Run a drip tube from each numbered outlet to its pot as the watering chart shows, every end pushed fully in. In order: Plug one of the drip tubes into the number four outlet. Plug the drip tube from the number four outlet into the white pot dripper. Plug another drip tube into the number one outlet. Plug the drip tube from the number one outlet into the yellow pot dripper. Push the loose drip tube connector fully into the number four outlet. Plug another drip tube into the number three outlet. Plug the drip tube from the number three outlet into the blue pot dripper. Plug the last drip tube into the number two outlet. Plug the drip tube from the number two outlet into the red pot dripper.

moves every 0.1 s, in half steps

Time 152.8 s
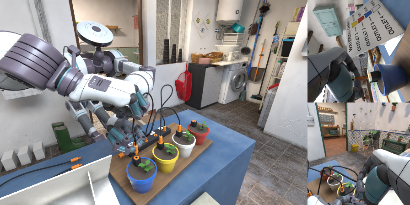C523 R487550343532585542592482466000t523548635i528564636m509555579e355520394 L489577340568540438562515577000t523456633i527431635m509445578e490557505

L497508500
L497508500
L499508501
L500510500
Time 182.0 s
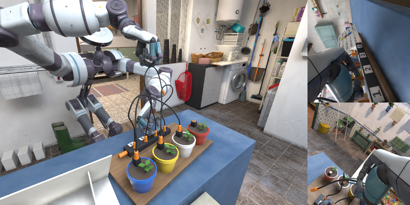C523 R498526403514598489576482438000t524548634i528565636m509555579e356490406 L504599393557544430574509567000t523456632i527431635m509444578e525568557

L506526500
L506528500
L503504497500500500500
L504502498
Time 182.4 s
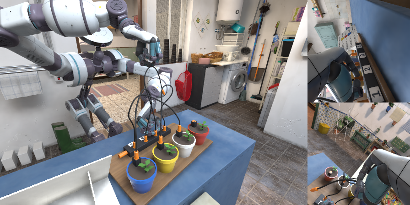C523 R498527403514598489576482438000t524548634i528565636m509555579e356490406 L504600393557544430574510567000t523456632i527431635m509444578e525569557

hold
hold
hold
hold
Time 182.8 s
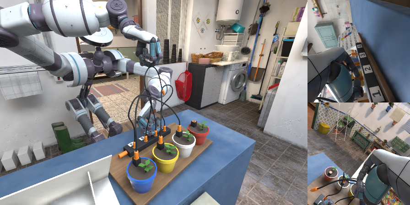C523 R498526403514598489576482438000t524548634i528565636m509555579e356490406 L505600393557544430574510566000t523456632i527431635m509444578e525569557

L503502500t503483491i503517490
Lt501493497i501507496
L503502500t500501500i499500500
Li499499500
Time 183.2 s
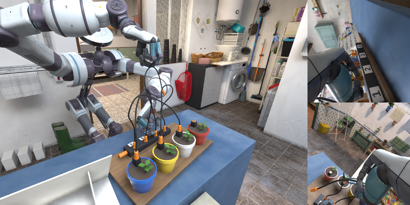C523 R498527403514598489576482438000t524548634i528565636m509555579e356490406 L504600394557544430574510567000t522457632i527430635m509444578e525569557

L503500500t500501500
Li500499500
Lt501502500i500498500
L501498501t501507501i499493500m500501503
L490490513t501508501i498491500m500502508
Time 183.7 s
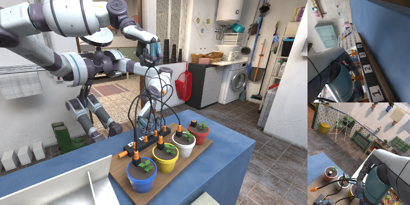C523 R498527403514598489576482438000t524548634i528565636m509555579e356490406 L505599394557544430574509567005t523460632i527424635m509445580e525569557

L480478527t501507501i499493500m500502509
L469462548504502498500i500498500m500500509
L462448563508502497500t501503500i500498500m500499506
L461436573517506494500t500503500i499496500
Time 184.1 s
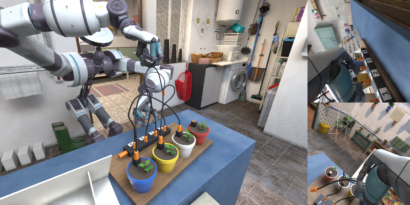C523 R498527403514598489576482438000t524548634i528565636m509555579e356490406 L498591404557545431575506566014t524467633i526419635m509446591e528564563

L467432579527508489500t500501500m500500502
L473424581535510486500i500498500e507342534
L475426581539512485500e495346531
L488420574541516483500e484342532
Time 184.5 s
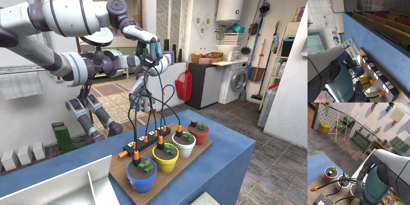C523 R498527403514598489576482438000t524548634i528565636m509555579e356490406 L493577420557553437579484559016t524467633i526416635m509446593e530537570

L503412564540516480500e475348526
L523406549539516479500e471374516
L541408533536514482500
L558420514529512484500
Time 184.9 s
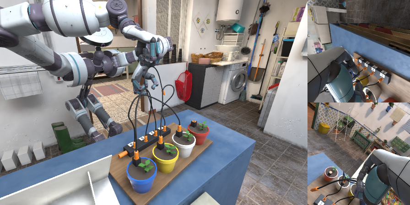C523 R498526403514598489576482438000t524548634i528565636m509555579e356490406 L497561429559558444581462545016t524467633i526416635m509446593e525512575

L565440498522510488500
L558474486
L540500480e497502480
L521512487
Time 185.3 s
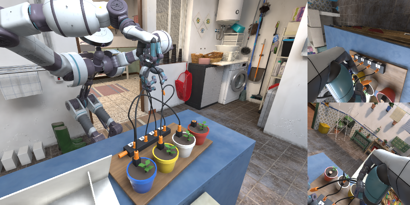C523 R498527403514598489576482438000t524548634i528565636m509555579e356490406 L509555427559561447581454537016t524467633i526416635m509446593e524510572

hold
L500500500501500499500
hold
hold
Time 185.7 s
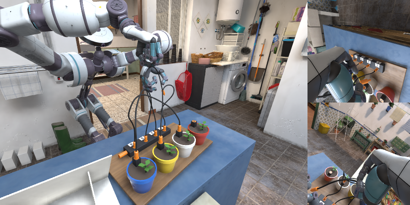C523 R498527403514598489576482438000t524548634i528565636m509555579e356490406 L509555427559561447580453537016t524467633i526416635m509446593e523510571

hold
L510508490
L519518482t500498500i500502500
L525524477t500499500i500501500
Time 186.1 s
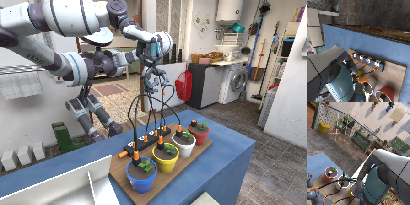C523 R498527403514598489576482438000t524548634i528565636m509555579e356490406 L512557425559561447580453537015t524466633i526417635m509446593e524511570

L523522478t500495498i500505498m500500499
L515514487t500499500i500501500m500500501
Li500501500
Lt501494498i501506498m500500498
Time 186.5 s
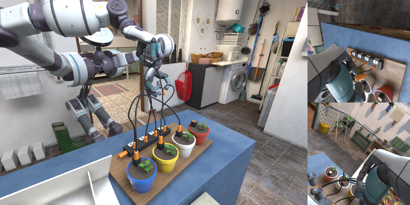C523 R498527403514598489576482438000t524548634i528565636m509555579e356490406 L514560423559561447580453537012t524465633i526419635m509446593e524514568

Lt500501500i500501500m499500500
Lt500498501i500502501
Lt499499502i500503502m500500501
Lt500497501
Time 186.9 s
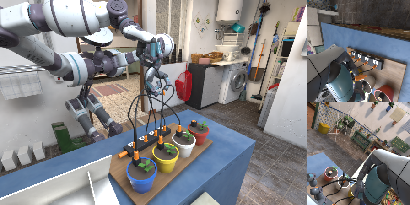C523 R498527403514598489576482438000t524548634i528565636m509555579e356490406 L514560423559561447580453537006t524462633i526424636m508446593e524514568

Lt500496500i501505500
Lt500496500i501505500
Lt500496500i501505500
Lt500496500i500505500
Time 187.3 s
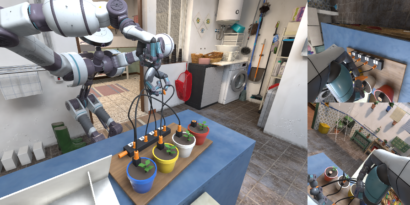C523 R498527403514598489576482438000t524548634i528565636m509555579e356490406 L514560423559561447580453537000t524458634i527429636m508446593e524514568

Lt501496497i501505497m500500499
Lt501488493i502511492m500500496
Lt503481489i504518488
Lt503481489m500500496
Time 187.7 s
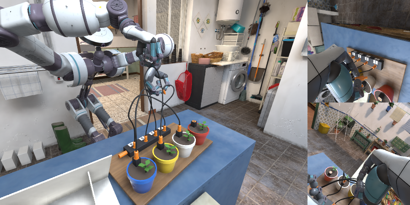C523 R498527403514598489576482438000t524548634i528565636m509555579e356490406 L514560423559561447580453537000t524456632i527431634m509446589e524514568

Lt504480490i504519490m500500496
Lt503480490m500500496
Lm500500496
Lt503480489m500500496
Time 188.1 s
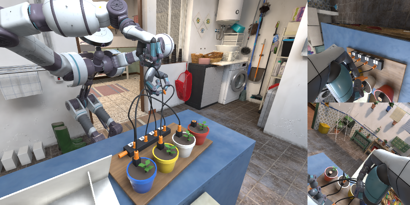C523 R498527403514598489576482438000t524548634i528565636m509555579e356490406 L514560423559561447580453537000t524456633i527431635m509446584e524514568

hold
Li504518488m500500496
R507500504500498500500 L507502501494500503500
R519500509500496500500 L520504502486502509500e515526528
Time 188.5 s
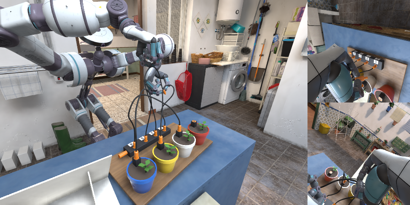C523 R498527403514598489577482438000t524548634i528565636m509555579e357490406 L514560423559560446581454537000t524456633i527431635m509446580e524514568

R533500517500492500500 L531508505478504518500m500499499e525552546
R543504524500492500500 L538510506470508526500e533582559
R546506527500490500500 L543512507463510531500e534606563
R545508526500490500500 L544512506461510532500
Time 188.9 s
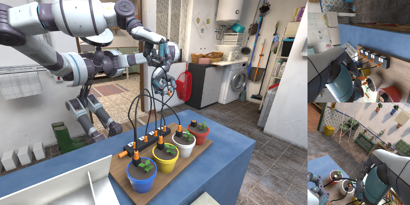C523 R506527407514598490580482443000t524548634i528565636m509555579e363489407 L520561423547558433588475541000t524456633i527431635m509445579e530528578

R544508523500490500500 L543510504461512532500
R546510521500490500500 L542512502463514531500
R556514514500488500500 L552516494467512526500
R568520507500484500500 L566520483476508519500e494606486
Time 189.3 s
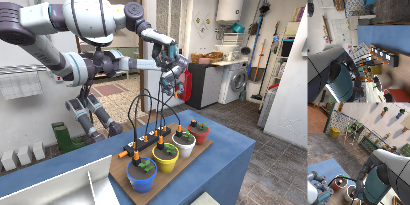C523 R515529411515598491584483449000t524548634i528565636m509555579e371489408 L528563423530548418593504536000t524456633i527431635m509445579e533555585

R575526491501482499500 L570520464485506510500e490568458
R569528471500482497500 L565518443e487536435
R555528453500480497500 L550518426e484518418
R544524442500480497500 L539512418e480504407
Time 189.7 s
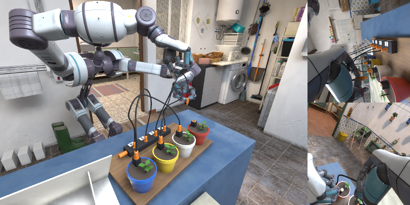C523 R529534407516599493590483460000t524548634i528565636m509555579e382493408 L541567413525544414594511533000t524456633i527431635m509445579e530564573

R537530441501480499500 L530520419e476504409
R537542444500480500500 L526530423e474508414
R533550457499482499500 L521540440
R522554477500486497500 L512542464
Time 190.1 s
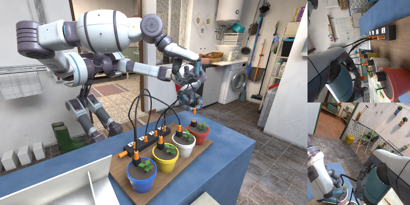C523 R537543396516599495595483474000t524548634i528565636m509555579e389502405 L547574397525544414594511533000t524456633i527431635m509445579e525566556

R510538493500492497500 L505532486
R501516501
hold
Lt504479488
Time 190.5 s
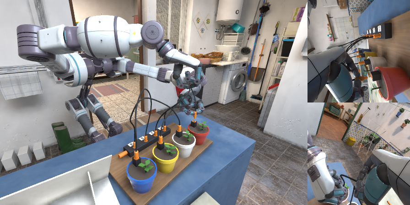C523 R538547396517598496595482476000t524548634i528565636m509555579e389505404 L547576396526543414594510533000t524456633i527431635m509445579e524569554

hold
hold
hold
hold
hold
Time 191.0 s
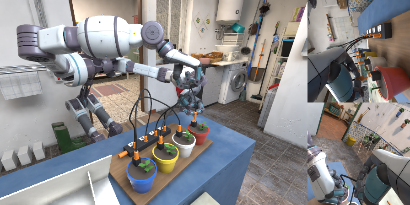C523 R538547396517598496595482476000t524548634i528565636m509555579e389505404 L547576396526544414594510533000t524456633i527431635m509445579e524568554

L500502500
L500506500
L500510500
L499510501
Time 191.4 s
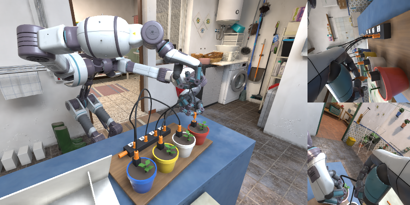C523 R538547396517598496595482476000t524548634i528565636m509555579e389505404 L547577396526544414594510533000t524456633i527431635m509445579e524569554

L499508501
L500508500
L500510500
L500510500
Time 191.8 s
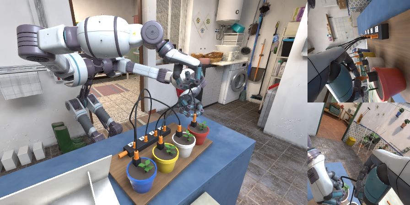C523 R538547396517598496595482476000t524548634i528565636m509555579e389505404 L547579396526544414594510533000t524456633i527431635m509445579e524570554

L500508500
hold
hold
hold
hold
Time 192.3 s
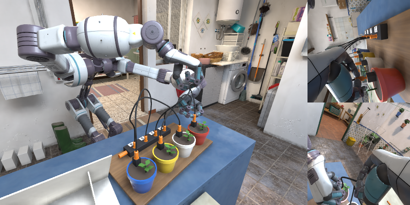C523 R538547396517598496595482476000t524548634i528565636m509555579e389505404 L547580396526543414594510533000t524456633i527431635m509445579e524571554

L503506500
L504508498
hold
L504510498
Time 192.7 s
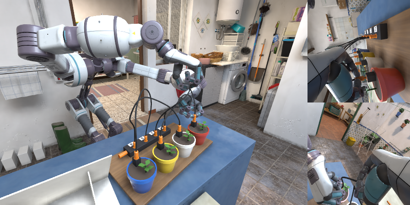C523 R538547396517598496595482476000t524548634i528565636m509555579e389505404 L547580396526543414594510533000t524456633i527431635m509445579e524571554

L504512498
L504514498
L504514498e500500500
L506516500
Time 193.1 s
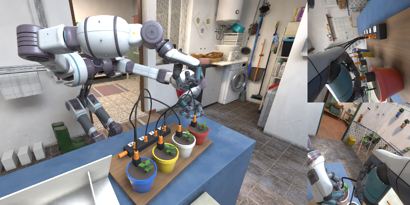C523 R538547396517598496595482476000t524548634i528565636m509555579e389505404 L547581396526543414594510533000t524456633i527431635m509445579e524571554

L507518498
L507520498
L507522498t505480489
L506524500
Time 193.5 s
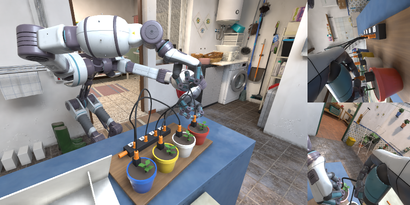C523 R537546396518598496595482476000t524548634i528565636m509555579e389505404 L547581396526543414594511533000t523455632i527431635m509445579e523571554

L504526498
L506526497
L504524498
L506526500
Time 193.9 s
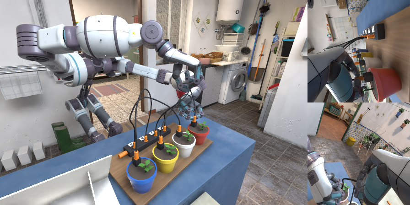C523 R537546396518598496595482476000t524548634i528565636m509555579e389505404 L547582396526543414594511533000t523455632i527431635m509445579e523572554

L507530498t504481489
L507532498
L504504498
hold
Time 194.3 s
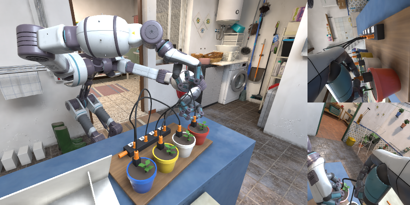C523 R537546396518598496595482476000t524548634i528565636m509555579e389505404 L547583396526544414594511533000t522455632i527430635m509445579e523572554

hold
hold
hold
hold
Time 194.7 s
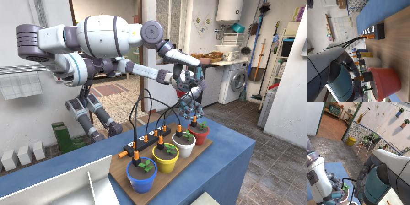C523 R538547396518598496595482476000t524548634i528565636m509555579e389505404 L548583396526544414594510533000t523455632i527431635m509445579e523572554

L503502500t503487494i503513493
Lt501497499i501503499
Lt500501500i499500500
Li498500500
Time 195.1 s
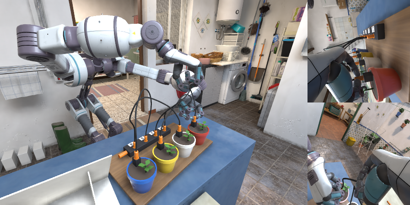C523 R538547396517598496595482476000t524548634i528565636m509555579e389505404 L548582396526544414594510533000t523456632i528429636m509445579e523572554

Lt499501499i499500499
Lt500501499i500500499
Lt500504500i499497499
L500500503t501507501i499492500m500501505
L495490517i498491500m500502509
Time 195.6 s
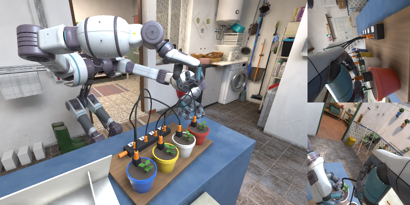C523 R538547396517598496595482476000t524548634i528565636m509555579e389505404 L548583397526544414594510533007t523462632i526423635m509446582e523572554

Rt504522486i505480485 L488480536t501502501i499494500m500502509
R499498501t502513491i503489491m500500503 L483468561i500499500m500500508e526486571
R497498503499500499500t500496498i499507497m500499508 L475462581t501502500i500499500m500499505
Rt500483499i498521499m500499509 L472460597t500505500i499497500m500499503
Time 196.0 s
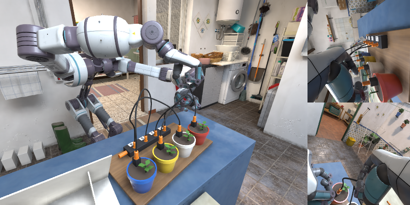C523 R538547396518598495595481476000t525547632i528569634m509554585e389505404 L544576409526544414594510534011t524464633i526419635m509446592e528570567

Rt499479501i497522500m499500508 L469466603e523488613
Rt500485501i498515501m499500507 L470470607i500498500m500500501e520482610
Rt500495500i499504500 L473472607
R500500500m500500502 L482472609
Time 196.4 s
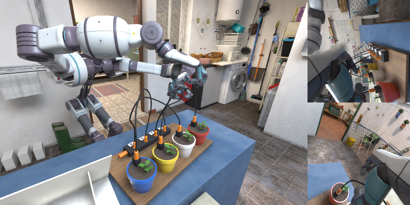C523 R538547396518598495595481476022t524529633i525588635m508554593e389505404 L539571428527543414594510534016t524467633i526416635m509446593e532567590

R500496500 L493468609e501490603
R497480500 L509464607e498486595
R493458502 L520464604e494488591
R486428503 L528464598e492490578
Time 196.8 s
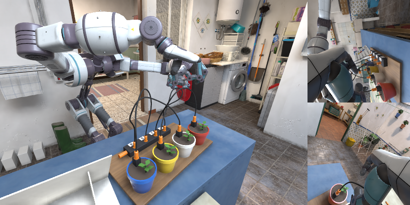C523 R537542396518598495595481476021t524529633i525587635m508554593e388504404 L540563452526543414594510534016t524468633i526416635m509446593e532565610

R479410505 L532464588e491492568
R462406508 L529472569e491494550
R442418512 L524482547
R415444514 L513492524
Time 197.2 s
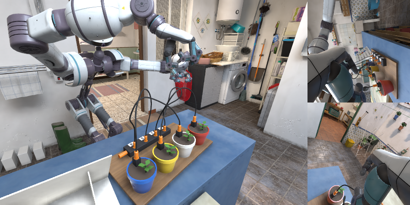C523 R528524398518598495595481476021t524529633i525587635m508554593e382497406 L546558465526543414594510533016t524468633i526416635m509446593e530564621

R397470516
R387488517
R387490517e396514482
R389492519e399520484
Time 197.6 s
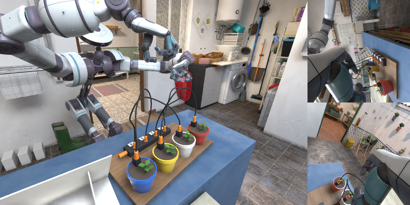C523 R506521402519598494595480476021t524529633i525587635m508554593e362497402 L546558465526544414594510533016t524468633i526416635m509446593e530564622

R389494522e402524487
R389492522
R389492519
R394492519503500503500
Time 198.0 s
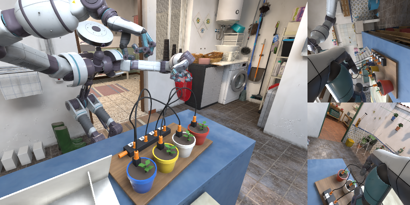C523 R484519406519598494595480476021t524529633i525587635m508554593e342502401 L546558465526544414594510533016t524468633i526416635m509446593e530564622

R401492517
R423494515
R447496510
R473500505e483514498
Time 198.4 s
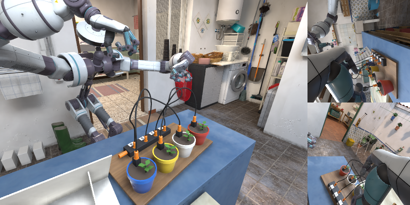C523 R470517409519598495595481476021t524529633i525587635m508554593e328507401 L546558465526544414594510533016t524468633i526416635m509446593e530564622

hold
hold
hold
hold
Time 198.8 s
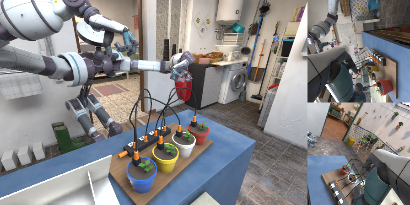C523 R469518409518598496595482476021t524529633i525587635m508554593e328508400 L546558465526544414594510533016t524468633i526416635m509446593e530564622

L484506491501498499500
L466518481503496500500
L441530466504494501500e503490494
L427538458506492500500e504482493
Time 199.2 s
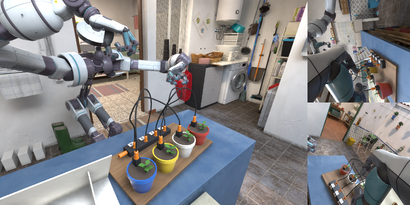C523 R469518409518598496595482476021t524529633i525587635m508554593e328508400 L540561462528545415593510536016t524468633i526416635m509446593e530563621

L415542453507488498500e507472481
L409544450508486500500e508462474
L407546450510486501500e509448464
L405546449510484501500
